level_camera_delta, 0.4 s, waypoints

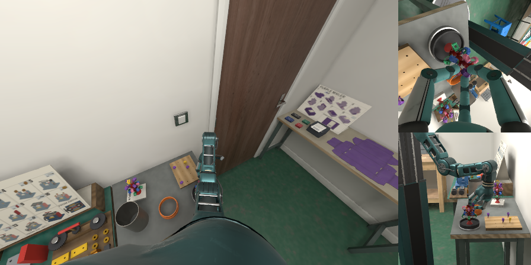R 27 731 335, -16 73 -67, -21 -68 -70, 16, tips 0 -20 152, 13 8 153, -13 7 153. Base. Head 20 47. Camera 880, 0 73 68, 100 0 0

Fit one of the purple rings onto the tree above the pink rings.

R500501499500500500503t500498500i502501500m498501500 B500500500 E501501
